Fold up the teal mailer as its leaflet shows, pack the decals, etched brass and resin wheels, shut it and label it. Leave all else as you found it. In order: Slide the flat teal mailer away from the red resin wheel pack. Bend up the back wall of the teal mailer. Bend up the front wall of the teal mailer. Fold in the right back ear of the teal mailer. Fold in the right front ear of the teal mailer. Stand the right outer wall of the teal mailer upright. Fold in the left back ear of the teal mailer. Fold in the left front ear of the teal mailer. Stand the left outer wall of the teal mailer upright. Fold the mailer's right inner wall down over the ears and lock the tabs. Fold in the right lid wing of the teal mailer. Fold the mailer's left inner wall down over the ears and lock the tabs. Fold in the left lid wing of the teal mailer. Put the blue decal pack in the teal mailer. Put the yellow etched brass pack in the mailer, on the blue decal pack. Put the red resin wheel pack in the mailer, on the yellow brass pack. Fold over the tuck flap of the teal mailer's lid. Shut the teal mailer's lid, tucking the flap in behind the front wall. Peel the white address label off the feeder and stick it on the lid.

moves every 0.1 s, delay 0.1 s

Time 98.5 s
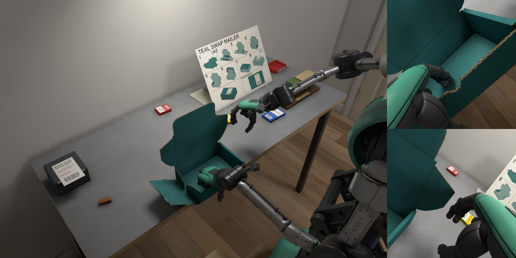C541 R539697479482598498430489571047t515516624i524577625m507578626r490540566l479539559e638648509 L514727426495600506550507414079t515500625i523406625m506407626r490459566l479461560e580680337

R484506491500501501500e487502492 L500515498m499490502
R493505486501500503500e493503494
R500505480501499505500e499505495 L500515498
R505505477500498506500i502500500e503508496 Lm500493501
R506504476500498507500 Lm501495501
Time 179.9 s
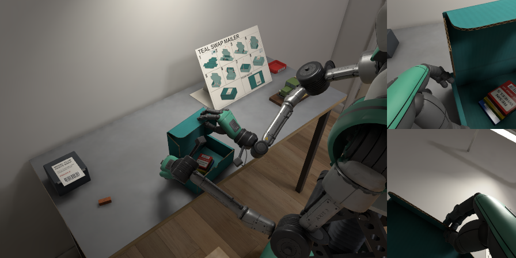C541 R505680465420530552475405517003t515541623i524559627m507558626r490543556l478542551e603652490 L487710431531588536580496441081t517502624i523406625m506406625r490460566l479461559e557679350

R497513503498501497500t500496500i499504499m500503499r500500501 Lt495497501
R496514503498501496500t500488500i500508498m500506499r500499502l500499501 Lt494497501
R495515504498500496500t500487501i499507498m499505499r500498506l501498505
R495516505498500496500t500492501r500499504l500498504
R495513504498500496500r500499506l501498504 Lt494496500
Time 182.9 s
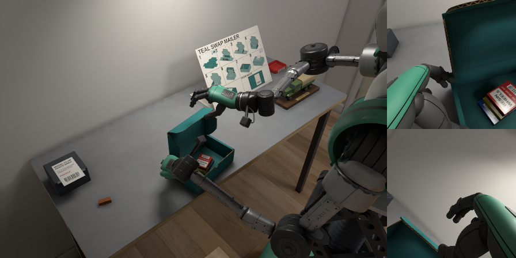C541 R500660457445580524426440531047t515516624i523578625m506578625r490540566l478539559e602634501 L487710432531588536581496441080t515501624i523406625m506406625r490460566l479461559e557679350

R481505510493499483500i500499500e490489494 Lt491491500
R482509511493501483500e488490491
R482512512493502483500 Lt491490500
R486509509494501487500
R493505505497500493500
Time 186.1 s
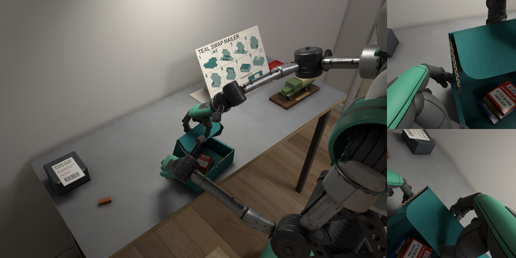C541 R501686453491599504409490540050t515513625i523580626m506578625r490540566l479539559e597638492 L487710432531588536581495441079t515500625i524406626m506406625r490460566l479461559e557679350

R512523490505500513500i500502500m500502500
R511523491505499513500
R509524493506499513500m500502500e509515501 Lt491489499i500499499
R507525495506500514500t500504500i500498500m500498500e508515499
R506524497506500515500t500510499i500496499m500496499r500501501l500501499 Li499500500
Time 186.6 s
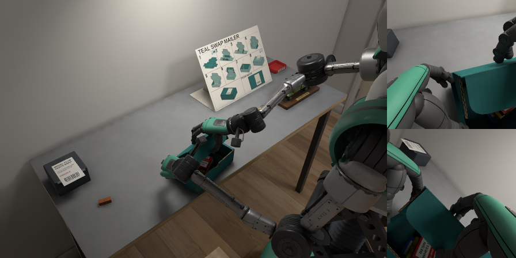C541 R506695448468593515414464537058t515507625i523581626m506580625r490540563l479539559e601646493 L488710431531588536581496441077t515498625i524406625m506406625r490460566l479461559e557679350

R505522498504500511500r500501500l501501498 Lt491492499
R503520500501500506500l501500498
R500516501498500498500t500508500i500496500m500498500l500500498 Lt491492500
R499512501496500491500i500495500m500497500r500501500l500500498
R498507501496499491500t499507500i500496500 Lt492492500
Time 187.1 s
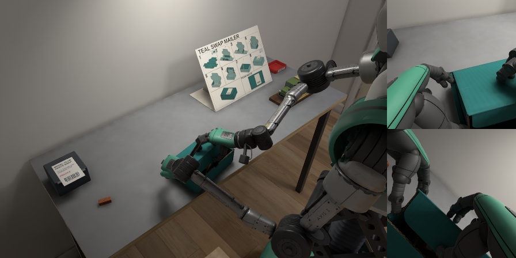C541 R509703447463591517416460537048t516514624i524578625m506576624r490541562l479539557e603650491 L487710432531588536581496441079t514500624i523406626m506406625r490460566l479461559e557679350

Rr500501498l500501498 Lt492492500
Rt498505499i500499500r500500497l500501498
Rt498503499i499500500m500499500 Lt492492500
R498503502499500498500t499502499i500501500m500500501r500500499
R499505501497499493500t500501500i500500501m500500501r500500501l500500501
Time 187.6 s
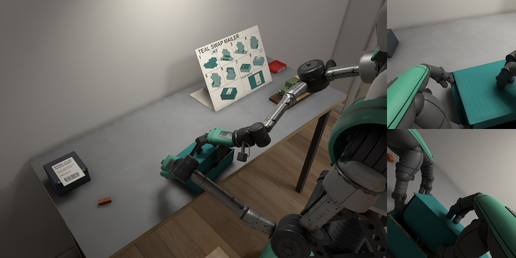C541 R509703446467594514414465537049t516513624i524577625m506576624r490541559l478540554e603650492 L487710432531588536581496441079t515500624i523406626m506406625r490460566l479461559e557679350

R500507501495498488500t500500501i501500500m500501500 Lt492493500
R500507500494498485500t500500501i500501500e494491501
R501507499494499483500t499500500i500502499m500502499
R501506497494499484500t499500500i500502500m500502500 Lt493493500
R503506496494499485500t500499500m500502500
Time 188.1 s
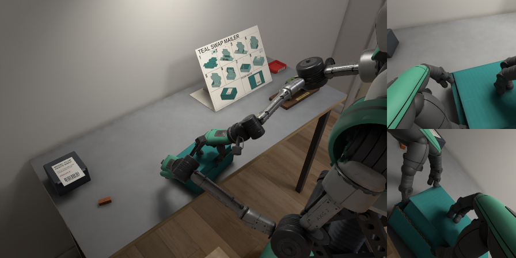C541 R511706445489599504408489537053t516511625i524580625m506578624r490541560l478540555e601647491 L487710432531588536581496441079t515500624i523406626m506406625r490460566l479461559e557679350

R503505495494500486500t501500500
R504505495495500487500t500501500
R504508494496499490500t500501500i500496500 Lt493493501
R505511494498499492500i501493500 Lt494493501
R504513494498499494500i501491500m500498500
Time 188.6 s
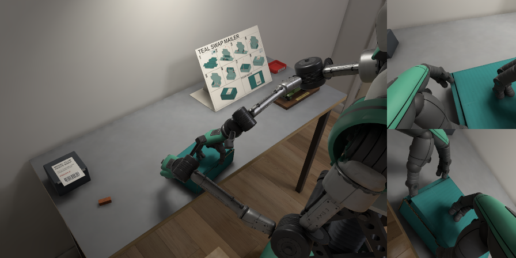C541 R514708443507600497408508537055t516511625i524583625m506579624r490541560l478540555e598646489 L487710432531588536581496441080t514501625i523406626m506406625r490460566l479461559e557679350

R501507498i500494500m500499500
R500504499i500496500
R501504500500500499500 Lt494492500
hold
R500504500
Lt495493500
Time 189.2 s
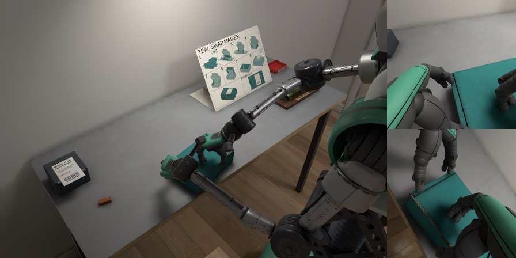C541 R514709442509600496408509537053t516511625i524580625m506579624r490541560l478540555e598647489 L487710432531588536580496441080t515501624i523406626m506406625r490460566l479461559e557679350

hold
R500502500 L501509500
R500494500 L500502498
R500483500t499502499i500496500m500499501r500499506l501499504 L497492496t498493500i500502499m500503500
R500471500500500500500t499508499i500495500m500497501e497486506 L492481491t501492500i500507500m500509500
R501465499501500501500t499510500m500496501e496483507 L487472486t504491500i500511500m500512500
R503460498501500502500t499505500i500496500m500495500e497483507 L483467480t503490500i500513500m500512500
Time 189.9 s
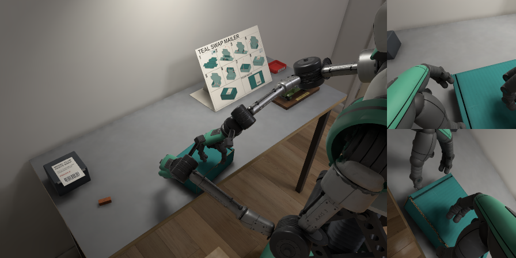C541 R514701442509599496408510537045t515515624i524574625m506577625r490540566l479539559e597642491 L485705429530588536581497441067t513493624i523410625m506412625r490460566l479461559e555678348

R503460497501500502500t500504500m500496500e498485507 L480465475t501490500i500512500m500512500
R501472498m500499500 L477462473500501500500t500490500i500512500m500511500
R501490499t500508499i499497500m500497499r500500498l500500499 L477466474t500499500i500501500m500501500
R500499500500500500500t500501500i500501500m500499500r499500500l500500501 L485477483t501492499i500504499m500504499r500500498l500500498
Rt500507499i499497500m500495499r500500499l500500499 L495491493t500499500i500502500m500502500r500500501l501500500
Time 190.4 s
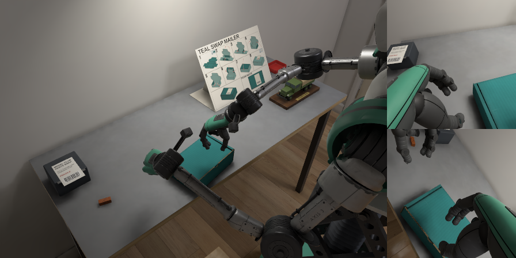C541 R515687441507600498407507537031t515524624i523570625m506571625r490540565l479539559e597638493 L473687416530588536580497440041t515481624i523425625m506425625r490460566l479461559e546672344

Rt500498501i500501501m500500501r500500501l500500501 Lt500497500r499500500
Lt501491498i500506499m500506499r500500498l500499499
Lt500498500i500501500m500501500r500500501l500500501
Rt500498500i500501500m500501500 Lt500501500r500500501
R501499500 L500501501
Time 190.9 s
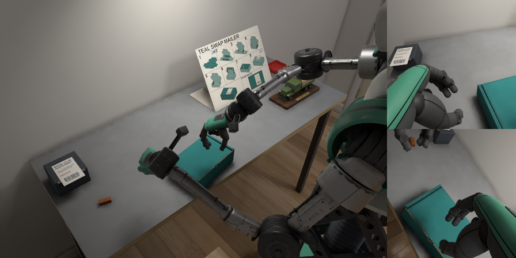C541 R515688441507600497407507537034t515523625i523571626m506571626r490540566l479539560e597638493 L473687416530588536580497440031t515475624i523429625m506430625r490460566l479461559e546672344

R501499499 L500501501
hold
L500500500
R501500500
hold
R505494510500501501500t500495500i500505500m500505500 L497498488501499504500
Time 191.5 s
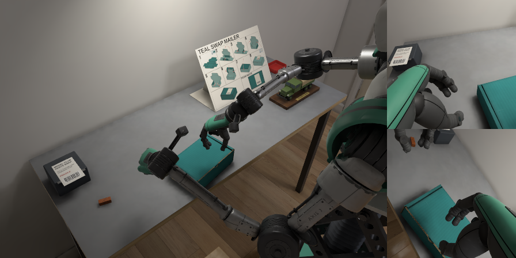C541 R516687441507600497407507537035t515522624i523572626m506572625r490540566l479539560e597638493 L473687416530588536580497440034t515477624i523429625m506429625r490460566l479461560e546672344

R513484527501502503500t500489500i500510500m500511500 L491493467501497512500
R520475540502503504500t500484500i500515500m500516500 L488489451502496517500
R523472544502503504500t500482500i500517500m500517500 L487488446502495519500
R523472544502503504500t500486500i500514500m500514500e532486532 L487489445502495519500e525506479
R522473545502503504500e534484530 L485489445501495519500
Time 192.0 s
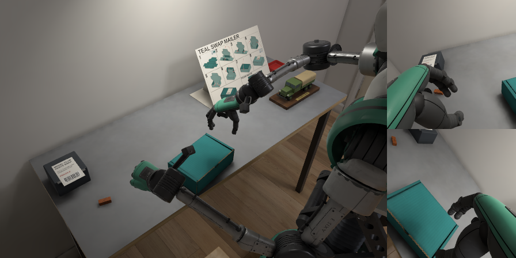C541 R526675461499600500409499542078t515501625i524593626m506593626r490540566l479539560e610634507 L465682391499591541581525447034t515477624i523429625m506429625r490460566l479461560e556674332

R521474544502503504500e536485527 L485490446502496519500
R521473544502503504500 L485490447502496519500
R522473544503503504500 L486491446502495519500
R523473544503503504500 L486490446501495519500
R522473544502504504500 L486491446501495519500
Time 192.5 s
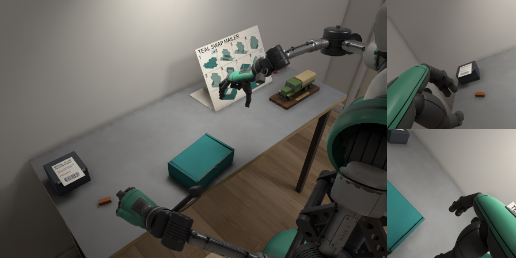C541 R536662482492600504412491546081t515499625i523595626m506595626r490540566l479539560e631627519 L456677366468585543573551454034t515477624i523429625m506429625r490460566l479461560e566675327

R521473544502504504500 L486491447502495519500
R517479534 L485491447502495519500
R509489518501501501500 L484491447502495519500
L488494458501496515500
L494498479
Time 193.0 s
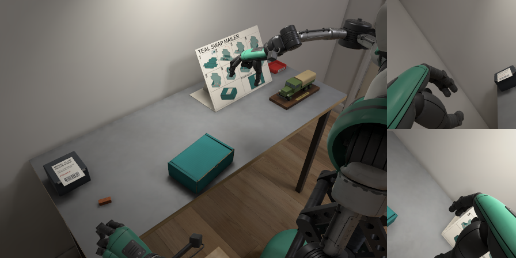C541 R543654495488599507414486549081t515499625i523595626m506595626r490540566l479539560e644624522 L447671340440568543556574462034t515477624i523429625m506429625r490460566l479461560e566676328

L498500495
hold
hold
hold
hold
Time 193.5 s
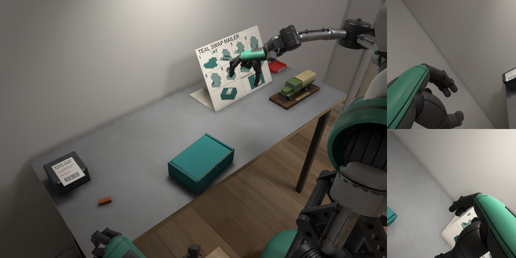C541 R543654495488599507414486549081t515499625i523595626m506595626r490540566l479539560e643624522 L447671339439567542555574462034t515477624i523429625m506429625r490460566l479461560e566676328

L500499500
hold
hold
hold
B502500497
B509502488
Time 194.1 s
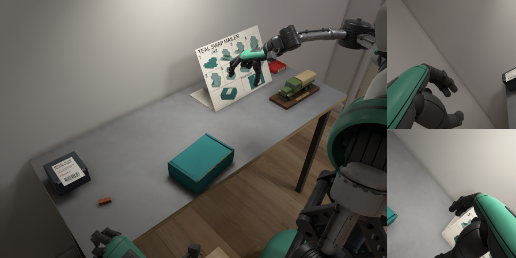C541 R543654495488599507414486549081t515499625i523595626m506595626r490540566l479539560e643624522 L447671339439567542555574462034t515477624i523429625m506429625r490460566l479461560e565676328

B518504475
B527506463
B534506454
B538507448
B539507447
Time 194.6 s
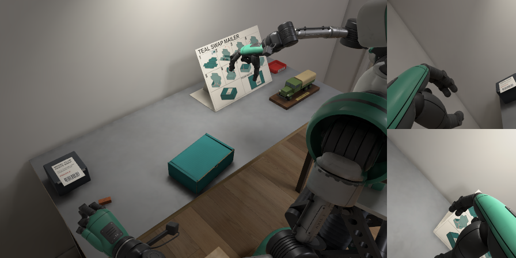C541 R543654509489599509420486559081t515499625i523595626m506595626r490540566l479539560e647624525 L430671365444567549551574456034t515477624i523429625m506429625r490460566l479461560e543676343

B536506450
B531505458
B523504468
B514503480
hold
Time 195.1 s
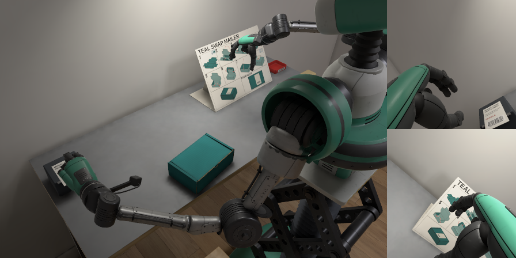C541 R545654528490599510430486570081t515499625i523595626m506595626r490540566l479539560e650624527 L411671403453567557544574449034t515477624i523429625m506429625r490460566l479461560e523676361

hold
hold
hold
hold
hold
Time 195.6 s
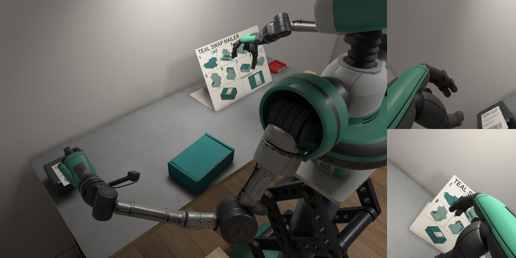C541 R547654528490599510431486571081t515499625i523595626m506595626r490540566l479539560e650624527 L412671403453567557543574449034t515477624i523429625m506429625r490460566l479461560e523676361

hold
hold
hold
R500501500e499505500 L500501500
R500508500e497520499 L500507500e500508503
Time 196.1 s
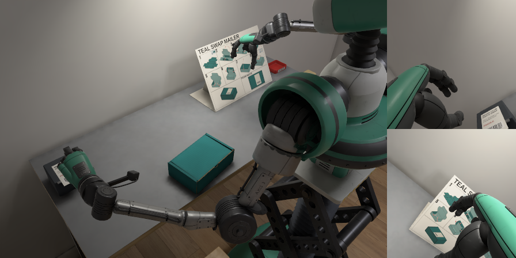C541 R546654528490599510431486571081t515499625i523595626m506595626r490540566l479539560e650624527 L411671404453567557543574449034t515477624i523429625m506429625r490460566l479461560e523676361

R500517501e495537498 L500516501e499517505
R500525501e495547498 L500524501e500524506
R500529501e494550497 L500529500e500526506
R500526500500500500500e494545498 L500526500e499525505
R500522500e494539499 L500522500e499524503
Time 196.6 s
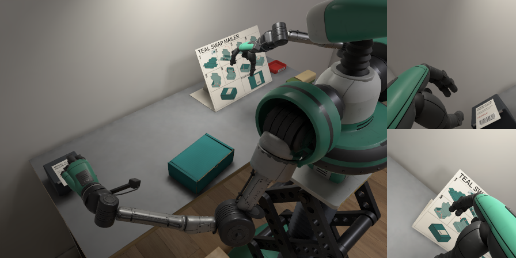C541 R546666529491599510430486571081t515499625i523595626m506595626r490540566l479539560e648646526 L411684404453567557543574448034t515477624i523429625m506429625r490460566l479461560e523687364

R500521499e493539499 L500520500e498524503
R500520499e492541498 L500519500e498524503
R501515500e490540499 L500515500e498523503
Re490531498 Le498516502
hold
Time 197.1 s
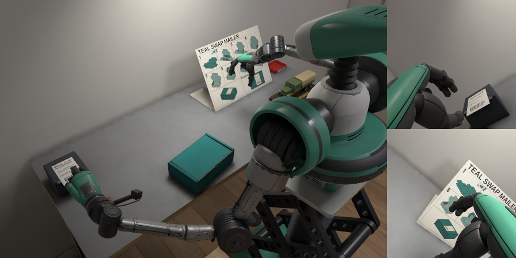C541 R546675528490599510430486570081t515499625i523595626m506595626r490540566l479539560e644666525 L411692404453567557543574449034t515477624i523429625m506429625r490460566l479461560e522699366

R500497500
L501500499
hold
L500502500
R500501500 L495512505504500504500
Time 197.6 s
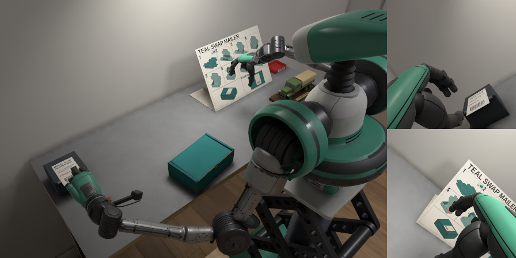C541 R546674528490599510430486570081t515499625i523595626m506595626r490540566l479539560e643666525 L411691404453567557543574449034t515477624i523429625m506429625r490460566l479461560e522699366

L489526512509500508500
L485534517512500510500
L484534518513500511500
L484529517511500509500
L485523517508500507500
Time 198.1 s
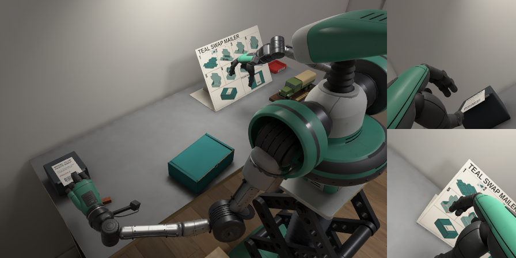C541 R546674528491599510430486570081t515499625i523595626m506595626r490540566l479539560e643666525 L404706412444546569530589465034t515477624i523429625m506429625r490460566l479461560e517700381

L487514515504500505500
L488509515
L488505514
L488503514500500500500
L488503514
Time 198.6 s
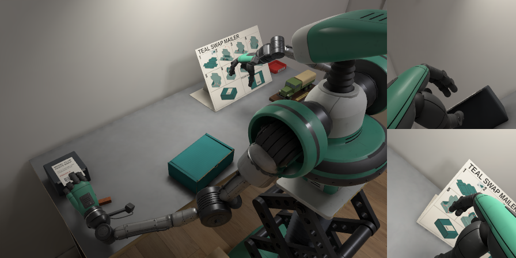C541 R546674528490599510430486570081t515499625i523595626m506595626r490540566l479539560e643666525 L398710419442541571526591468034t515477624i523429625m506429625r490460566l479461560e509696387

L488503514
L492502509
L497500504
hold
Lt500499500i500501500m500501500
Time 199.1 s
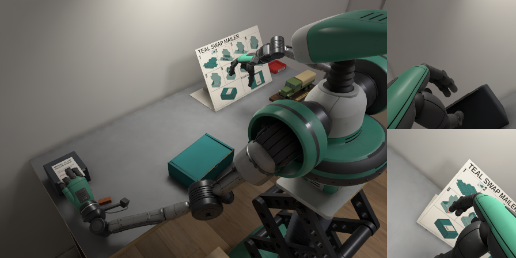C541 R546674528491599510430486570081t515499625i523595626m506595626r490540566l479539560e643666525 L394711424442541571526591468034t515477624i523429625m506429625r490460566l479461560e505693388

Lt500496500i500505500m500504500
hold
Lt500496500i500505500m500504500
Lt500497500i500505500m500504500
Lt500497500i500505500m500504500
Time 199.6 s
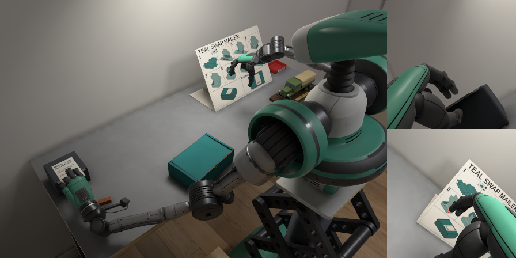C541 R546674528491599510430486570081t515499625i523595626m506595626r490540566l479539560e643666525 L394711424442541571526591468024t515473624i523435625m506434625r490460566l479461560e505693388

Lt500497500i500505500m500504500
Lt500497500i500505500m500504500
Lt500496500i500505500m500504500
Li500505500m500504500
Lt500496500i500505500m501505500
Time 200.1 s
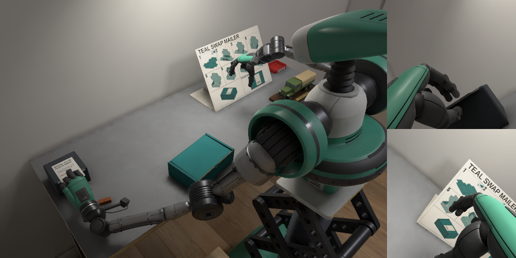C541 R546674528491599510430486570081t515499625i523595626m506595626r490540566l479539560e643666525 L394711424442541571526591468011t515468624i523443626m506441625r490460566l479461560e505693388

Lt500496500i500505500m501505500
Lt500496500i500506500m500505500
Lt500496500i500501500m500505500
Lt499496500m500505500
Lt499496500
